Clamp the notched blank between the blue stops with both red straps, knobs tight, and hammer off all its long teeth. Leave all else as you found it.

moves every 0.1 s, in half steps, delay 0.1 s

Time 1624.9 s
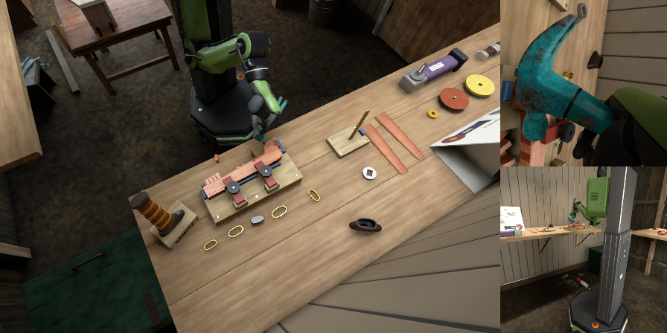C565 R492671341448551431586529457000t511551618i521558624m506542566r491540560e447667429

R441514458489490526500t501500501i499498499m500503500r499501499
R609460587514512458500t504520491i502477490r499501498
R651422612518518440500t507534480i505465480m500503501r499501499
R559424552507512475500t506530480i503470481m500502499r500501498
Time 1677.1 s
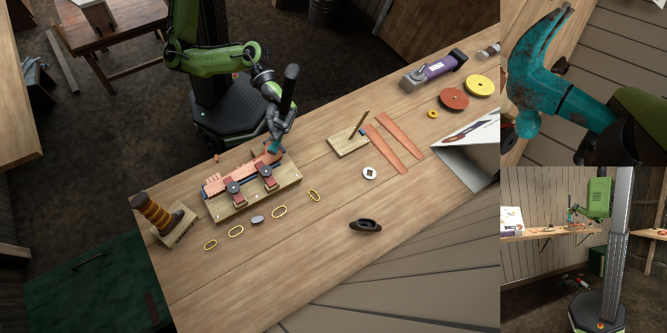C565 R521657344478529407598506479000t510554617i521544619m506541567r490539560e448665425

R590558513487466495500t499489504i498515506
R576578514491472496500t500491503m500502499r500501498
R558586517494480498500i499505501m500503500r500502499
R538578518498486499500t503513495i502485494m500503501r499502500
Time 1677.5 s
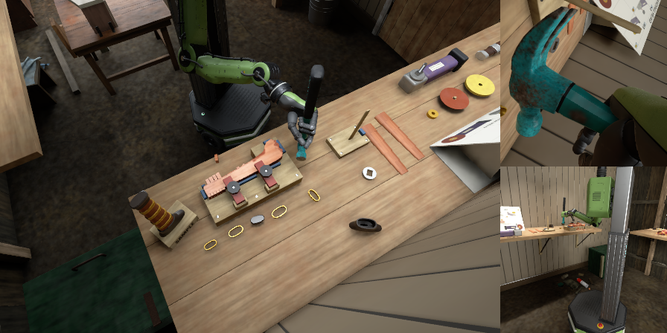C565 R539669345500520402600503501000t511544621i521560626m506541566r491539560e457673432

R523556518500492500500t505529485i504469484
Rt507534479i503466478m500502499r500501498
Rt506523485i504478485m500501498
Rt507516491i505490495m500501498
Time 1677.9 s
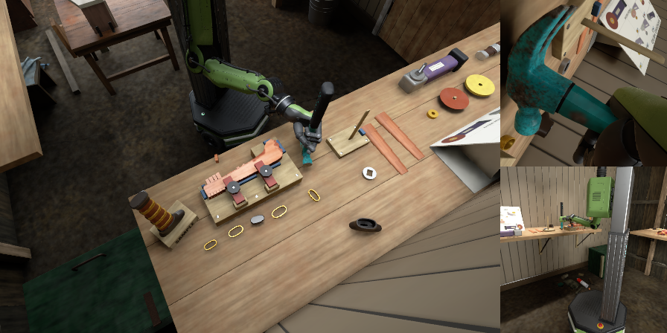C565 R543678346506519402600504506000t509555617i519542617m506541567r490539561e459675435

R501502509t505509496i504500502m500501498r500501497
Rt504502499i503506504m500501498
Rt502495502i502511506r500501497
Rt500490504i498515506m500501497
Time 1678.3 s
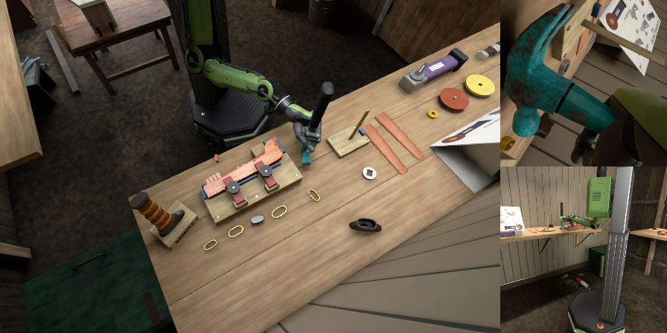C565 R543679346506519402600504506000t511554617i522545620m506540567r490539560e459675435

R500506506501500498500m500502499r500501498
R500514506501498498500t500495502i499505501m500503501r499502500
R501520507t502512495i501486494m500504502
R501520507502498501500t505528485i504470484
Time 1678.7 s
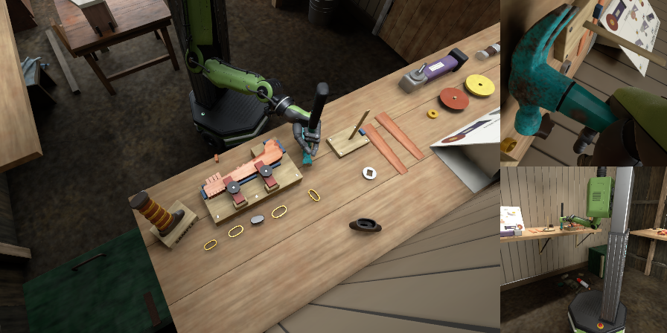C565 R543681346507519402600503507000t511545621i521559626m507541567r490539560e458676436

R501520507499498502500t507534478i505466477m500502499
R498528506498498504500t506523486i505478486m500501497r500501497
R497538503498496506500t506514492i504491496
R496546500t504507497i503501503r500501497
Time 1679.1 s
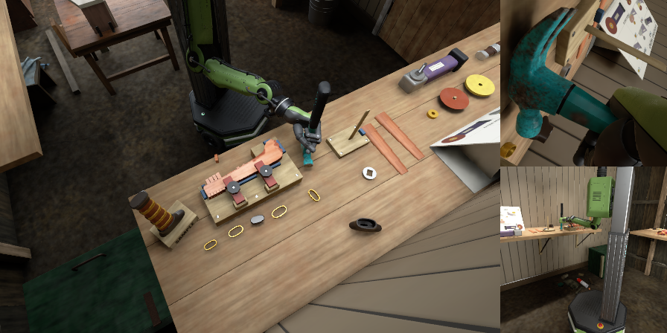C565 R544681347508517402600502509000t509555617i519542617m506541567r490539560e459676436

R495550496497498507500t503500500i503507505
R494546493494496508500t502493503i502513506r500501497
R492538492t501491503i500512505r500501498
Rm500502500r500502499
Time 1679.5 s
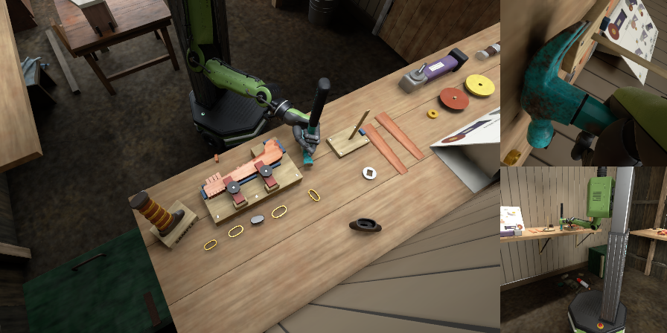C565 R544686349511516402599504511000t510549619i521555625m506540566r490539559e458678438

Rt502502500i500496499m500504501r500502501
Rt504520492i500476489m500504502
Rt507533481i505464478m500503501
Rt507531480i509467478m500502499r500501498
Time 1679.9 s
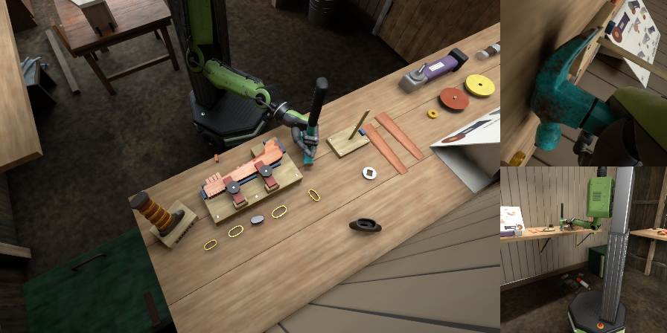C565 R544687348511516402599505512000t510551619i516555624m506541567r490540560e459678438

Rt507522486i508476486m501501497
Rt506512493i504493498r500501497
Rt504504497i503502503
Rt502497501i501508505
